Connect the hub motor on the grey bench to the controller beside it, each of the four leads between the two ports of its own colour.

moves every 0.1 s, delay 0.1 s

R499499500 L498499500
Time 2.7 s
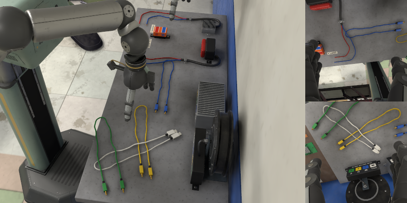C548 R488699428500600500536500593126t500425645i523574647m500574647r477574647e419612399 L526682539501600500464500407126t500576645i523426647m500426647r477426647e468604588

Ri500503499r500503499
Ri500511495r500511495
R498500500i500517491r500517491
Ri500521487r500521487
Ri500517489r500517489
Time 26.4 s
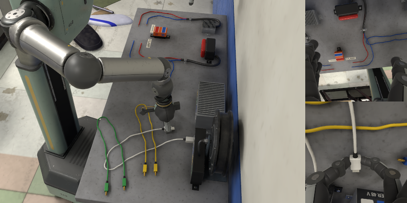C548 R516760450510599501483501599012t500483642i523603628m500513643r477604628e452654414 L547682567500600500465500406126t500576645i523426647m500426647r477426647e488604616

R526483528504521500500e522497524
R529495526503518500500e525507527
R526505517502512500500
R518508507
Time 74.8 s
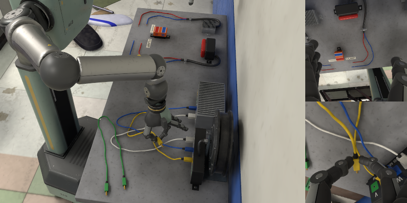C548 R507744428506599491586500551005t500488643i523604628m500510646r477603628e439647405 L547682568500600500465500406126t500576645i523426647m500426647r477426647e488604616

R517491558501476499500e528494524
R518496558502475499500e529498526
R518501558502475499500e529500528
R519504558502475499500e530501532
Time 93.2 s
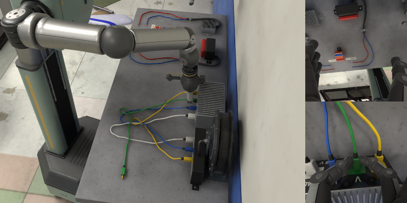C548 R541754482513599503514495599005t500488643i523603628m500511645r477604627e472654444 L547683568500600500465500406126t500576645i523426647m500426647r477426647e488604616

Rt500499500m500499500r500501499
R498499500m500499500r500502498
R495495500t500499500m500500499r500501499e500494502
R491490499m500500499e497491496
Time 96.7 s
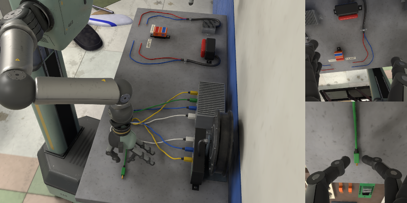C548 R475753407499599489600501498020t500480645i523602629m500518646r477603629e413652392 L547682567500600500465500406126t500576645i523426647m500426647r477426647e488604616

R499504497
R499509494500502500500
R499512492500503500500
R499515494500503500500
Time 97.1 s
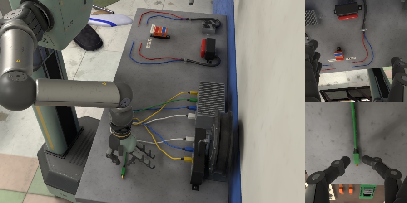C548 R475756405499599489600501495020t500480645i523602629m500518646r477603629e413653392 L547682567500600500465500406126t500576645i523426647m500426647r477426647e488604616

R499515497500502500500e506503501
R499512499
R500506500
hold
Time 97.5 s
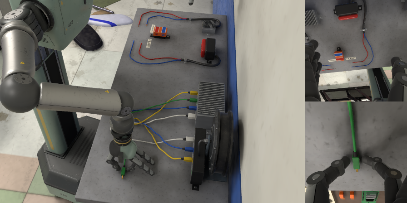C548 R476762404498599490600501493020t500480645i523602629m500518646r477603629e415655392 L547682567500600500465500406126t500576645i523426647m500426647r477426647e488604616

hold
Rm500501501
R499501501
Rt500501500m500500501
Rt500505500m500496500
hold
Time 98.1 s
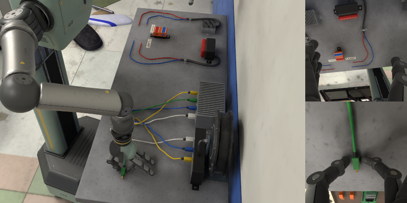C548 R476762404498599489600501493019t500480645i523602629m500517646r477603629e415655392 L547682567500600500465500406126t500576645i523426647m500426647r477426647e488604616

Rm500496500
Rt500505500m500496500
Rt500505500m500496500
Rt500505500m500496500
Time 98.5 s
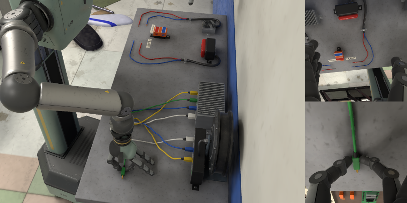C548 R475762404498599490600501493012t500484645i523602629m500514646r477603629e415655392 L547682567500600500465500406126t500576645i523426647m500426647r477426647e488604616

Rt500507497m500489496r500499501
Rt500523488i500495504m500467480r500496503
Rt500536476i500494505m500452459r500494505
Rt500538472i500494505m500449452r500494505
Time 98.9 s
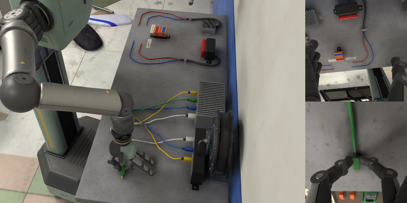C548 R475762404498599490600501493007t500487644i523600631m500511646r477600631e415655392 L547682567500600500465500406126t500576645i523426647m500426647r477426647e488604616

Rt500538472i500494505r500494505
Rt500537473i500494505r500494505
Rt500536474i500493505r500493505
Ri500493504r500493505
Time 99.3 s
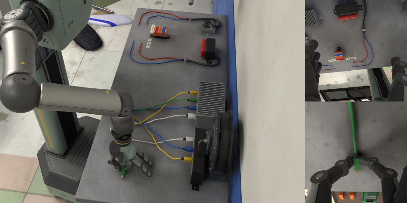C548 R476762404498599490600501493005t500488643i523594637m500511645r477594637e415655392 L547682567500600500465500406126t500576645i523426647m500426647r477426647e488604616

hold
Ri500495503r500496502
Ri500493504r500499501
hold
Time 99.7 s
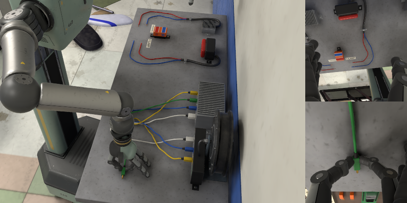C548 R476762404498599490600501493005t500488643i523586641m500511645r477587641e415655392 L547682567500600500465500406126t500576645i523426647m500426647r477426647e488604616

Ri500507495r500507495
Ri500521485r500514489
Rr500514489
Rr500511491
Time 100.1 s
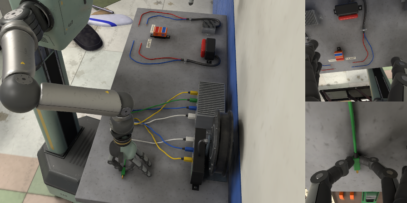C548 R476762404498599490600501493005t500488643i523595635m500511645r477596635e415655392 L547682567500600500465500406126t500576645i523426647m500426647r477426647e488604616

hold
hold
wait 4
R501495500
R503488500500499500500
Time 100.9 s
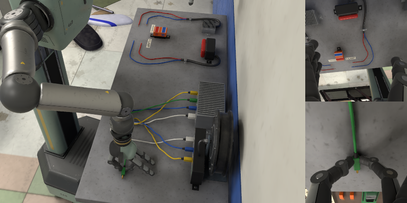C548 R476762404498599490600501493005t500488643i523603628m500511645r477603629e415655392 L547682567500600500465500406126t500576645i523426647m500426647r477426647e488604616

R509480500500492500500
R515475499500484499500
R523478498501476499500
R527483498501471499500
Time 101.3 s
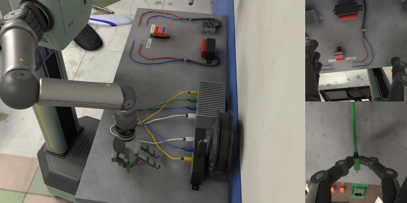C548 R481754403501599490600500509005t500488643i523603628m500511645r477603629e415652393 L547682567500600500465500406126t500576645i523426647m500426647r477426647e488604616

R529490498500468499500e517491507
R528494497500467498500e516491507
R527496497501467498500e517496507
R526497497501468499500e515504505
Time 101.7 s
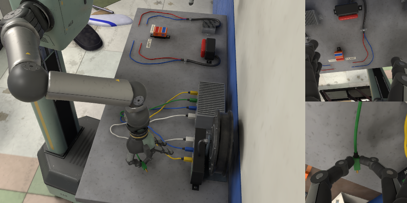C548 R494750402507599492584499554005t500488643i523603628m500511645r477603629e421648395 L547682567500600500465500406126t500576645i523426647m500426647r477426647e488604616

R527497497501468499500e518507506
R528498497501467499500e521502509
R530499496501467498500e525504511
R531501496501469498500e528508513
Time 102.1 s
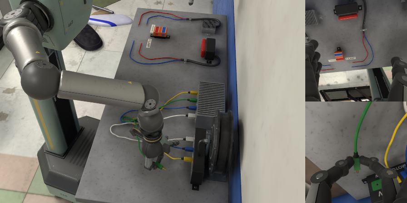C548 R506750401510599498549497587005t500488643i523603628m500511645r477603629e428649398 L547682567500600500465500406126t500576645i523426647m500426647r477426647e488604616

R531505496501473499500e533510517
R529508496501479499500
R521509498500489499500
R513507499500496499500
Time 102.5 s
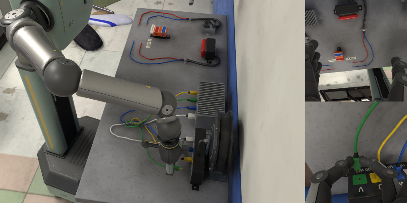C548 R520752399511599504515494599005t500488643i523603628m500511645r477603629e440653404 L547682567500600500465500406126t500576645i523426647m500426647r477426647e488604616

R505503500
hold
hold
hold
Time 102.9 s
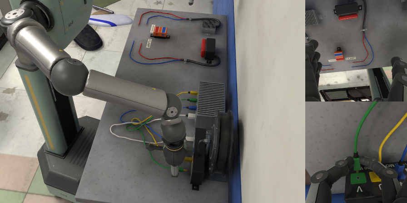C548 R522754399511599504513494599005t500488643i523603628m500511645r477603629e444654407 L547682567500600500465500406126t500576645i523426647m500426647r477426647e488604616

R500500500
R502499500
R503499500500499500500
R504498500
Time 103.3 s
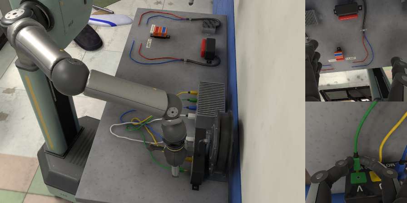C548 R523754399512599504513494599005t500488643i523603628m500511645r477603629e444655407 L547682567500600500465500406126t500576645i523426647m500426647r477426647e488604616

R504498499500499500500
R504498499
R504499500
R505499500
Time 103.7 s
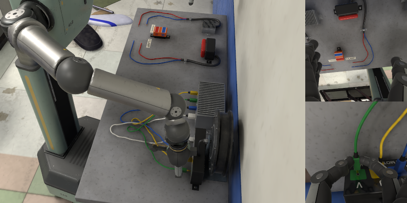C548 R525754398511599504512494599005t500488643i523603628m500511645r477603629e447655409 L547682567500600500465500406126t500576645i523426647m500426647r477426647e488604616

R505499499500499499500
R505499499499498499500
R505499499499498500500
R506499499500498500500
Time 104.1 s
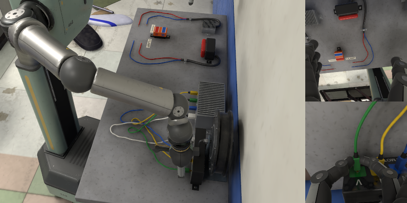C548 R528754398512599504510495599005t500489643i523603628m500511645r477603629e449656411 L547682567501600500465500406126t500576645i523426647m500426647r477426647e488604616

R506499500
R508499500
R509499500e510509508
R509499500
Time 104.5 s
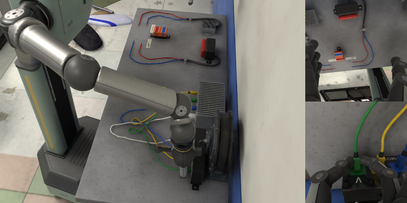C548 R529754398511599505509494599005t500489643i523603628m500512645r477603629e452657413 L546682567501600500465500406126t500576645i523426647m500426647r477426647e488604616

R509498500
R511498500r500501498
hold
Rr500502497
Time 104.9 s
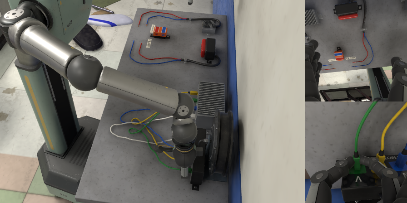C548 R529754398510599505509494599005t500489643i523603628m500512645r477604628e454659415 L546682567501600500465500406126t500576645i523426647m500426647r477426647e488604615

Rr500504496
hold
R509498500
R502499500
R497499501
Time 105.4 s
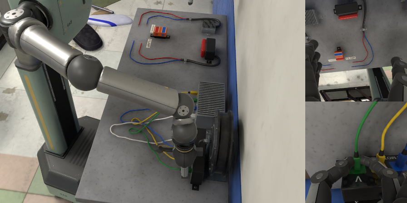C548 R529754398510599505509494599005t500489643i523603628m500512645r477604628e454659415 L546682567501600500465500406126t500576645i523426647m500426647r477426647e488604615

R497499501r500499500
Rr500498501
hold
Rr500504496
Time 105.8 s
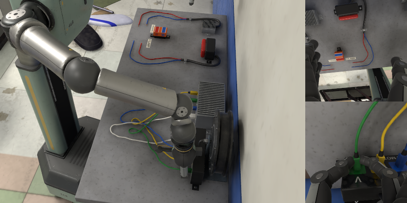C548 R529754398511599505509494599005t500489643i523603628m500512645r477602630e451658412 L547683568500600500465500406126t500576645i523426647m500426647r477426647e488604616

R499499501t500527484m500459471r500504497
Rt500508496m500486494r500502499
Rt500499500m500499500r500499500
Rm500499500
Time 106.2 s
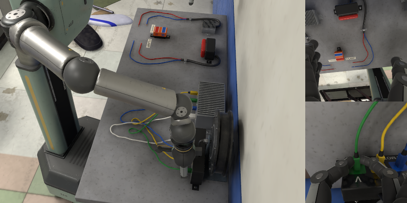C548 R529754398512599504509495599006t500489643i523603628m500512646r477603629e451658412 L547682567500600500465500406126t500576645i523426647m500426647r477426647e488604616

R498498500m500499500
R495495501t500500499m500500499
R490489502t500497500m500502499
R484479503t500491500m500507499r500505496
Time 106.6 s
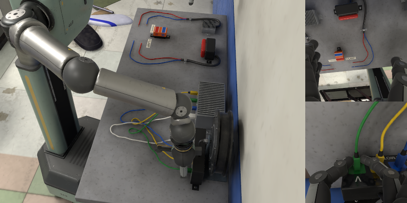C548 R529753398512599504509495599011t500486643i523603628m500515647r477597634e450657411 L547682567500600500465500406126t500576645i523426647m500426647r477426647e488604616

R477469504t500486501m500511500r500504496
R470460505499502501500t500485502i500499500m500513501
R465455507498503501500t500485502m500513501r500503497
R462453508497503501500t500486501m500512500
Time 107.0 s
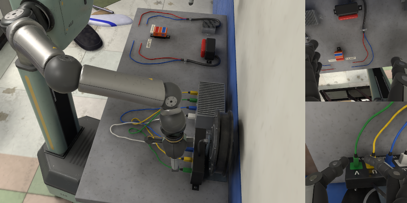C548 R520741399512599503510495599031t500475644i523603629m500524646r477600632e439649404 L547682567500600500465500406126t500576645i523426647m500426647r477426647e488604616

R463455507497502502500t500487500i500501500m500512500e467476490
R468461506498502502500t500487500i500499501m500512500r500501499e476474497
R475469505t500491500i500500501e482477500
R483479504500501501500e488484501
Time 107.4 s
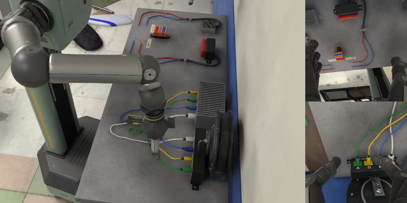C548 R504722402511599499514500599059t500461645i523603629m500538647r477602629e424638399 L547682567500600500465500406126t500576645i523426647m500426647r477426647e488604616

R489488502e495491501
R494494501
hold
hold
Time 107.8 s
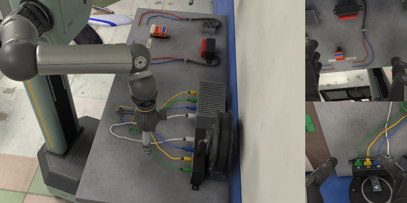C548 R499716402510599499514500599069t500456645i523603629m500543647r477602629e419634399 L547682567500600500465500406126t500576645i523426647m500426647r477426647e488604616

hold
hold
hold
hold
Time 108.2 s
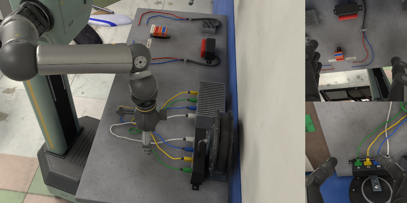C548 R499716402510600499514500599069t500456645i523603629m500543647r477602629e419633399 L547682567500600500465500406126t500576645i523426647m500426647r477426647e488604616

hold
hold
hold
hold
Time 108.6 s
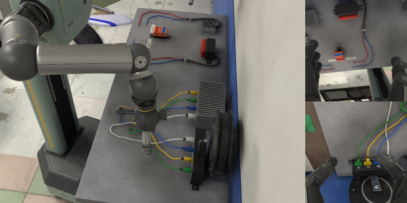C548 R499716402510600499514500599069t500456645i523603629m500543647r477602629e419633399 L547682567500600500465500406126t500576645i523426647m500426647r477426647e488604616

done
